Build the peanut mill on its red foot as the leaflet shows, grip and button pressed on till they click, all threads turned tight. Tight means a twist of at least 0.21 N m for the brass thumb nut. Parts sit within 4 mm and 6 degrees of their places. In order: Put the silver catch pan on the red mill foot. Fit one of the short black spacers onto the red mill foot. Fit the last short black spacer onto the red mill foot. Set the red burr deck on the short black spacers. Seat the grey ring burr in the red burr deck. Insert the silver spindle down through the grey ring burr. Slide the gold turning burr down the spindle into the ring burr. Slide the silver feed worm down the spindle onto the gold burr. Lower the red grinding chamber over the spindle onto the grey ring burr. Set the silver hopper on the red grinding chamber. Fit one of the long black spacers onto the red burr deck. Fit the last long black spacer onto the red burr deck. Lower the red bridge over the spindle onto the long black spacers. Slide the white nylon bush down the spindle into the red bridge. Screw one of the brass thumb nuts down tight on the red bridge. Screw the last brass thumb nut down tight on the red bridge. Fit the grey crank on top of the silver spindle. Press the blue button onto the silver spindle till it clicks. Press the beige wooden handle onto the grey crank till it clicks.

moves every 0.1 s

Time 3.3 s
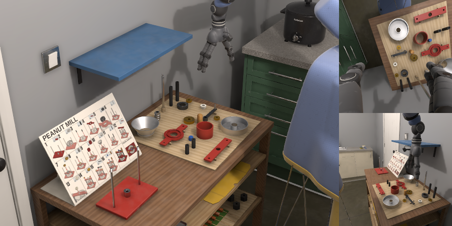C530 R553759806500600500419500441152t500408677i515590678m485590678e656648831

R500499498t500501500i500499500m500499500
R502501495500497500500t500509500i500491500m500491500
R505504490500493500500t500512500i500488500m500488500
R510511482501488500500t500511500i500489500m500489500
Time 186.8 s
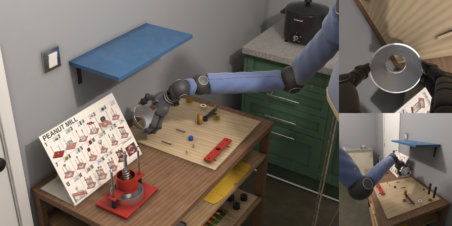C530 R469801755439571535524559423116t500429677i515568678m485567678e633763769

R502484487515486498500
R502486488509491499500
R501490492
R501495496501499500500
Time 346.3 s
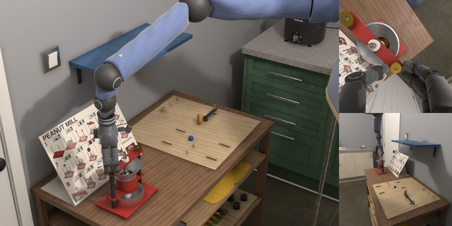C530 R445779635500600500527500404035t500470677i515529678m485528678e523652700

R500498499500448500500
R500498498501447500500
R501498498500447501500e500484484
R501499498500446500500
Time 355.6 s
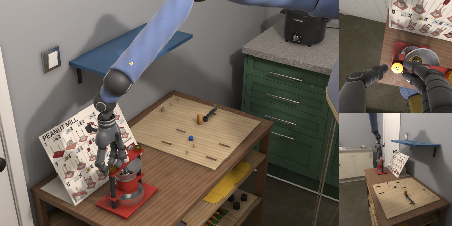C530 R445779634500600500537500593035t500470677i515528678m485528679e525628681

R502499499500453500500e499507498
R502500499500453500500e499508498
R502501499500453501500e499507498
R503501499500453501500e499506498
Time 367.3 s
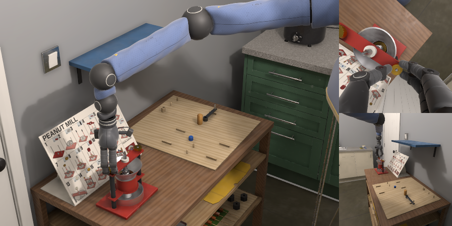C530 R445781635501600500498500400017t500480676i515518678m485522678e525671703

R501498497500549501500
R501499497500548500500
R500499498500548500500
R500499498500548500500
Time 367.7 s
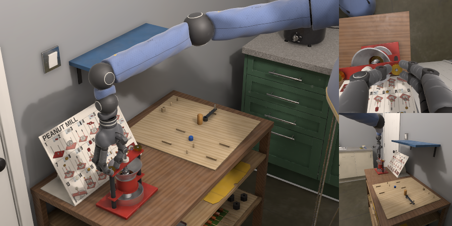C530 R446781634500600500425500434017t500480676i515518678m485521678e526677704

R501499498500547500500e500506493
R501499498501547500500e500500493
R501499498501547500500e500500493
R501498498500547500500e499501493
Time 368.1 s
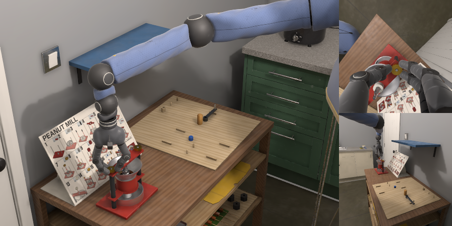C530 R446781634500600500400500492017t500480676i515518678m485521678e526678703

R501499498500542500500e499499493
R501499499500534501500e497492495
R501498499500522501500e497491495
R502499499500510500500
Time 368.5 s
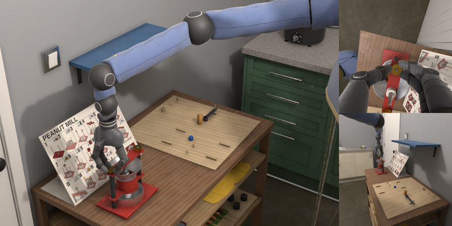C530 R445781633500600500410500543017t500480676i515518678m485521678e526676703

hold
hold
hold
R502498500t500511496i500494498m500490497e498495494
R502497500500497500500t500504499i500498499m500496499e497491494
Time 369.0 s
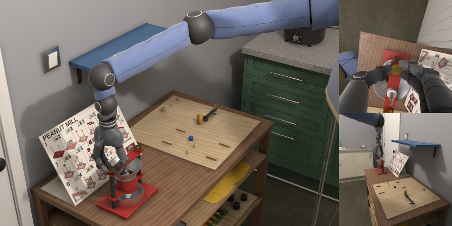C530 R445781633500600500410500544017t500480676i515518678m485522678e525674703

R502497499501489500500t500499500i500501500m500501500
R501497500500480500500t500498500i500502500m500502500
R501496500500467500500t500497500i500502500m500503500
R501495500500456500500t500496500i500504500m500504500
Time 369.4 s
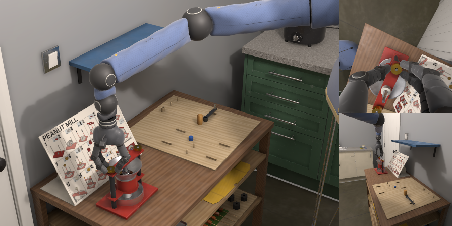C530 R445780634500600500401500515023t500477677i515521678m485524679e525671703

R501496499500451501500t500493500i500508500m500506500
R501498499500450501500t500494500i500507500m500503500e497486495
R501499500500450500500t500497500
R500497500500450500500
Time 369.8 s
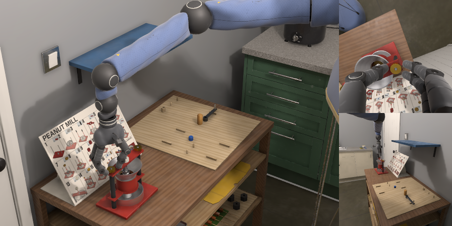C530 R445780634500600500418500443035t500470677i515528678m485528679e524665703

R501498500500451500500
R500498500500451500500m500500499e498487490
R501499499500450500500
R500498498500449501500
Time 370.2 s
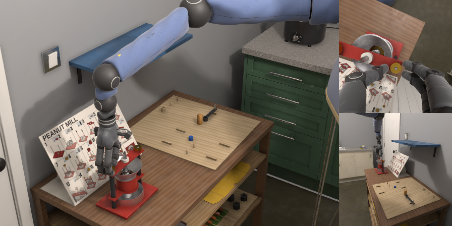C530 R445780635500600500470500405035t500471677i515528678m485528678e523658701

R500498499500448501500e497485489
R500498500501448500500
R500498499501448500500
R500499498500448500500
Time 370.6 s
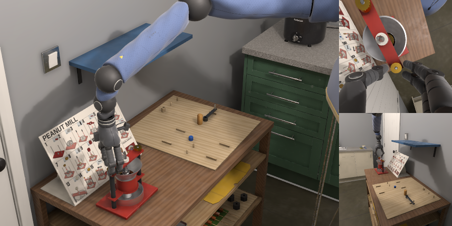C530 R444780635500600500556500417035t500471677i515528678m485528678e523650697

R501498498500448500500e499484485
R501498498500447501500
R501497498500446501500
R501498498500446500500e500484482
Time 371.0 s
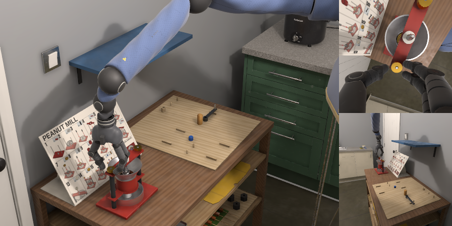C530 R444780634500600500599500484035t500471677i515528678m485528678e523641693

R501499498500446500500
R501498498500446501500
R502499498500446501500e502485479
R502498498500448500500
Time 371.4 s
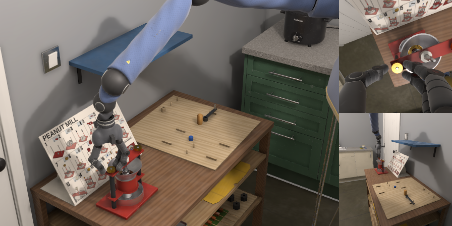C530 R444780634500600500579500562035t500471677i515528678m485528678e524632685

R502498498500451500500e502492482
R502498499500452501500e500500492
R503498500500453501500e499504497
R503499500500453500500e499506498
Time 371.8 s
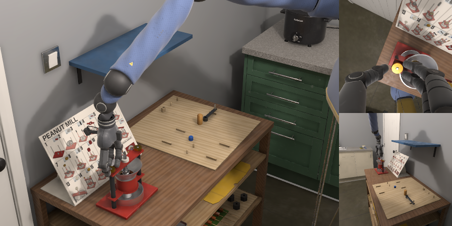C530 R445780634500600500525500597035t500471677i515528678m485528678e525628682

R502500499500453500500e499508499
R502501499500453500500e498511498
R502501500501453500500e499508496
R502501500501453501500e499507497
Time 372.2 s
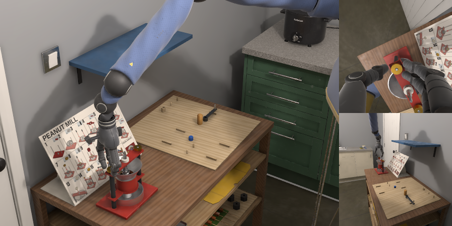C530 R445780634500600500446500584035t500471677i515528678m485528678e525628682

R502500499500467500500
R502499499500486500500
hold
hold
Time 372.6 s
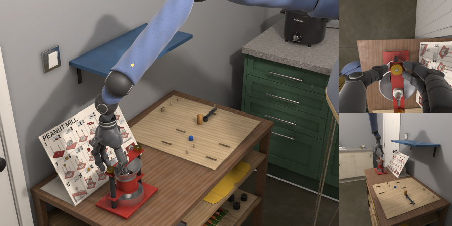C530 R445781634500600500423500564035t500471677i515528678m485528678e525628681

R501499499500502500500t500503500i500498500m500499500e498512503
R501499499500503500500t500506500i500495500m500496500e497516505
R501499500500504500500i500495500e498513504
R501498499500506500500t500506500i500495500m500496500e498514504
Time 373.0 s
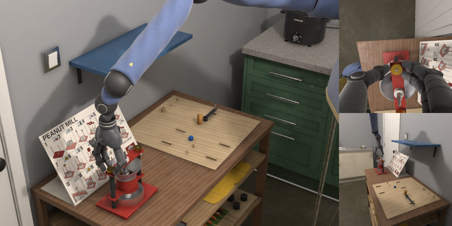C530 R445781634500600500426500567027t500475677i515525678m485526678e524630684

R501498499500511500500t500506500i500495500m500496500e498517508
R501498499500517500500t500506499i500495500m500496500e497524510
R501499499500529500500t500501499i500495500m500499500e497532514
R500499499500541500500t500504498i500498499m500498499
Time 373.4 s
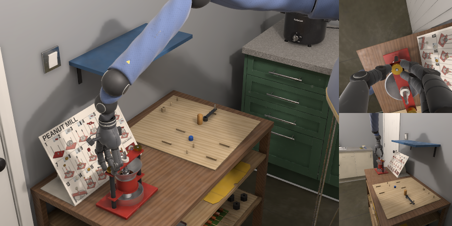C530 R445781634500600500448500585020t500479677i515521679m485524678e523638690

R500499500500549499500t500508497i500495498m500494498
R501499499500554499500t500514495i500493497m500491497
R501499499500554500500t500515495i500491497m500489497
R501499499501553500500
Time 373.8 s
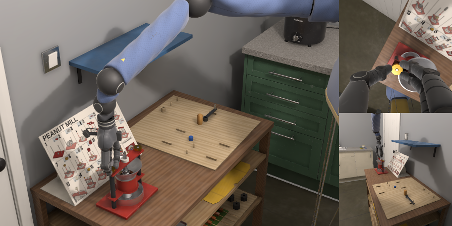C530 R444781634500600499524500597018t500480676i515520678m485522678e523648696

R502499500501549500500i500491497
R502499499500545500500e500517499
R502499499500543500500
R502499499500544500500
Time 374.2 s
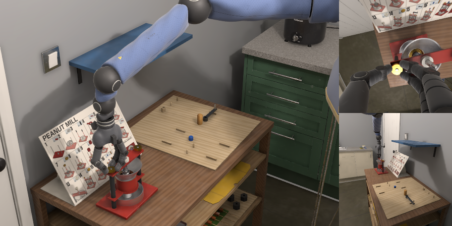C530 R444781634500600500582500558018t500480677i515519678m485522678e523655698

R502499498500548500500
R502499498500550500500
R502499498500550500500
R502499498500550500500
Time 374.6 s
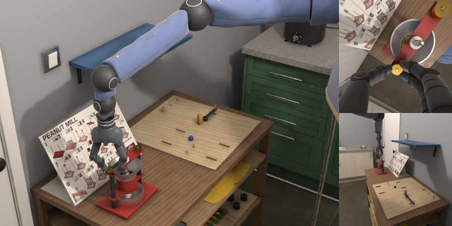C530 R444781635500600500599500486018t500481677i515519678m485522678e524662701

R502499497500550500500
R502499497500550500500e500512494
R502499497500546500500e499498493
R501498496500540500500e498487490
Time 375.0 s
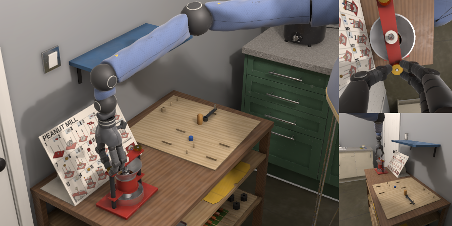C530 R444781635500600500563500423018t500481677i515519678m485522678e524666702

R501499496500524500500e498489490
Re499498492
hold
hold
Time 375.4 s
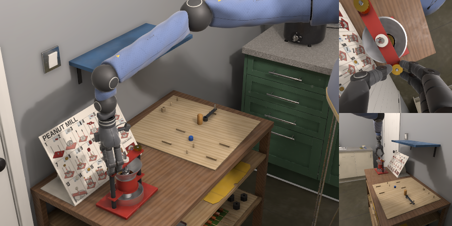C530 R445781635501600500545500411018t500481677i515519678m485522678e524663701

R500498496t500507497i500495498m500495498
R500497496500497501500t500499500i500499500m500499500e499493493
R500497496500489501500t500498500i500501500m500501500e498487491
R500497496500479500500t500498500i500503500m500503500e499488489
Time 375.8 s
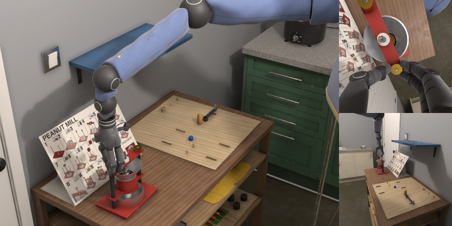C530 R445781635500600500555500416021t500478677i515521678m485523678e523659701

R499496496500465500500t500497500i500504500m500505500e499488488
R500495497500453501500t500493500i500507500m500507500e498485490
R500495497500452501500t500493499i500506500m500503500e499488490
R501498498500457500500t500495500e499495489
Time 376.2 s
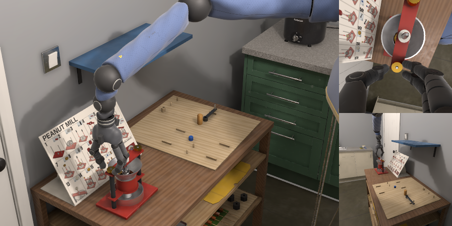C530 R444780634500600500594500467034t500471677i515527678m485528678e523652698

R502502498500459500500
R500500498500454500500
R501501498500450500500t500501500
R502500498500465500500
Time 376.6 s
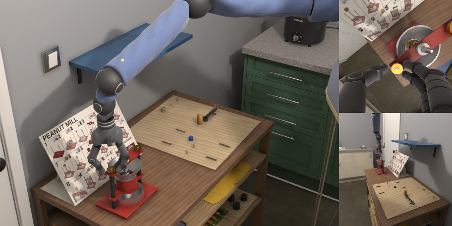C530 R444781634500600500594500534035t500470677i515528678m485528678e523647695

R502498499500486501500
hold
hold
R501499499t500503500i500498500m500497500
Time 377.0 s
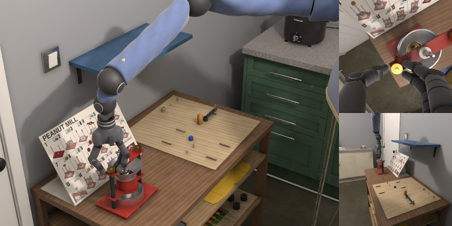C530 R444781634500600500592500540035t500471677i515528678m485528678e523646695

Rt500506500i500495500m500495500
Rm500495500
Rt500506500i500495500m500495500
Rt500506500i500495500m500495500
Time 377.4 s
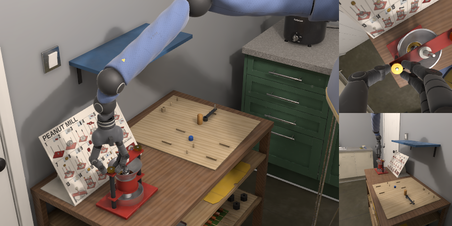C530 R444781634500600500592500539023t500477677i515524678m485523678e523646695

Rt500506500i500499500m500495500
Rt500502500i500499500m500499500
Rt500506497i500495498m500495498
Rt500510495i500491497m500492496
Ri500492497m500492497
Ri500492498m500491498
R501498499500500500500t500509497m500492498
Ri500492498
Rt500510497
hold
Ri500491497m500491497
Rt500511496
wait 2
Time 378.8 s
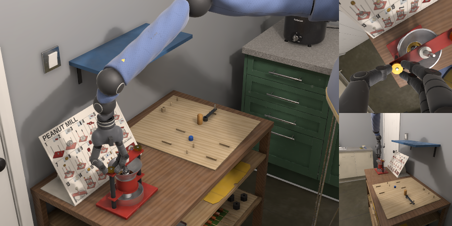C530 R444781634500600500592500539019t500480676i515522678m485521678e523646694

R501499499500502500500t500514494i500488496m500488496
R501499499500504500500t500522490i500482493m500482493
R501498499500507500500t500526487i500478491m500478491
R501498500500511500500t500526487e500506496
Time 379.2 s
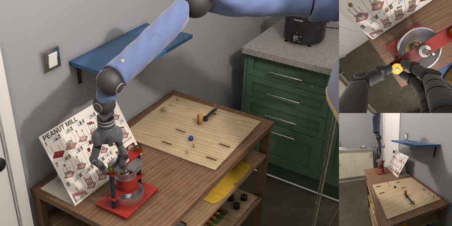C530 R444781634500600500594500535017t500481676i515522678m485520678e523647694

R502498500500518500500t500527487i500478491m500478491
R502498500500523500500t500528486i500476491m500477491
R501498500500526500500m500478491
R502498500500526500500
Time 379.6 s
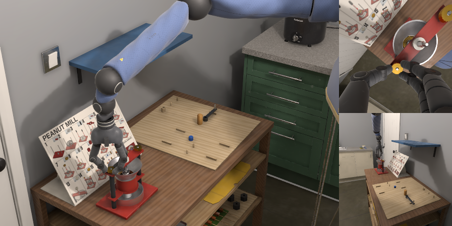C530 R444781634501600500600499507016t500481676i515521677m485519677e523650696

R502498501500526500500m500479491
R502498500501526500500
R502498500501526500500
R502498500500527500500
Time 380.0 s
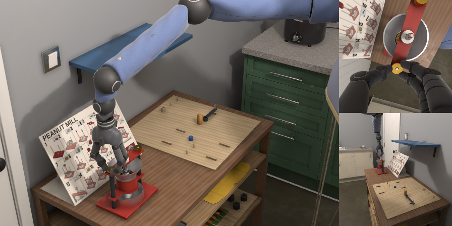C530 R444781634500600500593500463016t500481676i515521678m485519677e523655698

R503498500500526500500
R503498500500526500500
R503498500500526500500e500510498
R503498500500525500500
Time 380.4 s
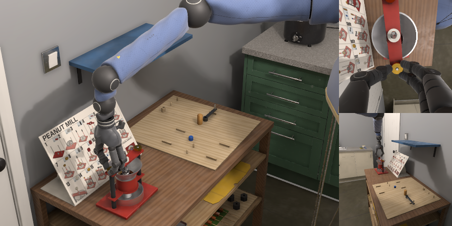C530 R444781635500600499571499430016t500481676i515521678m485519677e523658700

R503498500501519500500
R503498499501513500500
R502498499500510500500e500503494
R502498499500498500500
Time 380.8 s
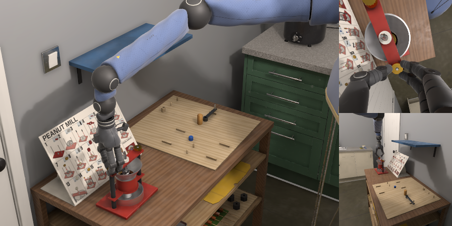C530 R444781635500600500555500416016t500481676i515521678m485519677e523660701

hold
hold
hold
hold
R502498499500504500500
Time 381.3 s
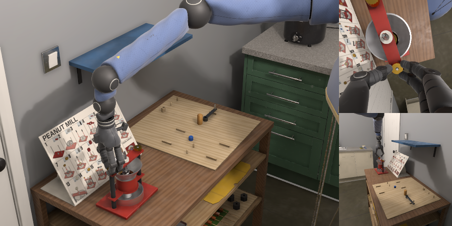C530 R444781635500600500558500418016t500481676i515521678m485518677e523659700

R502498500500509500500e499498493
R502498500500511500500
R502498499501511501500
R502498499501507500500
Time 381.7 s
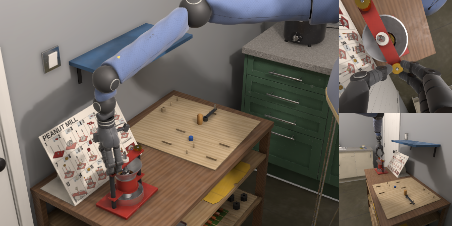C530 R444781635500600500545500411016t500481676i515521678m485519677e523658700

R502498499500503500500
hold
hold
hold
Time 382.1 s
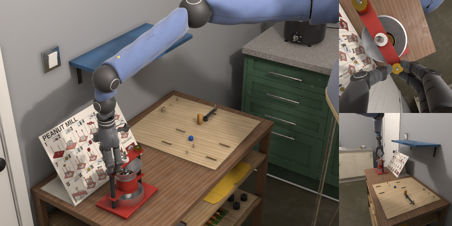C530 R444781635500600500543500410016t500481676i515521678m485519677e523658700

R502498499500503500500
R502498499500505500500
R502498499500506500500
R502498499500506500500
